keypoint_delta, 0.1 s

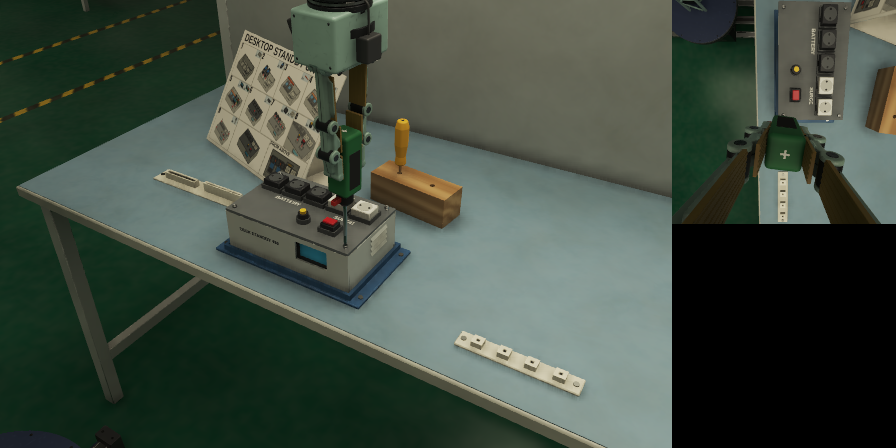R 3 476 885, 1 100 1, 66 -2 75, 41. Base. Camera 759, -1 56 83, 100 2 0

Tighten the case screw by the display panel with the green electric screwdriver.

R499509500509499507497499493
